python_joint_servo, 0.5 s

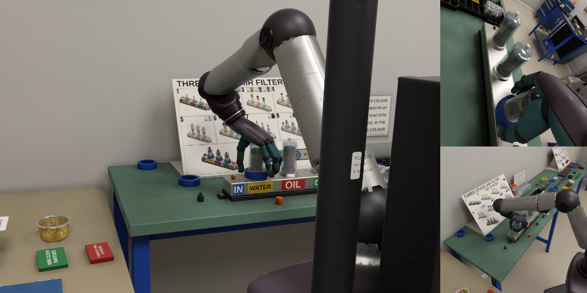R joints -8 37 -7 74 -22 94 136, 536 -65 66, 1 -1 -100, -66 -75 0, 65, tips 15 7 124, 21 87 125, 4 87 126, -12 87 121, -28 89 109. Torso joints 584. Base. Camera -508 519 409, 88 -41 -23, -41 -91 2
arm.servo_j([-0.138, 0.643, -0.127, 1.298, -0.393, 1.649, 2.371])
arm.gripper.move(0.065)
arm.move_thumb(0.015, 0.007, 0.124)
arm.move_index(0.021, 0.087, 0.125)
arm.move_middle(0.004, 0.087, 0.126)
arm.move_ring(-0.012, 0.087, 0.121)
arm.move_little(-0.028, 0.089, 0.109)
torso.move(0.584)
base.move(0.000, 0.000, 0.000)

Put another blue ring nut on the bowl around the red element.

arm.servo_j([-0.136, 0.634, -0.129, 1.285, -0.395, 1.667, 2.359])
arm.move_middle(0.004, 0.086, 0.126)
arm.move_ring(-0.012, 0.088, 0.122)
arm.move_little(-0.028, 0.089, 0.110)
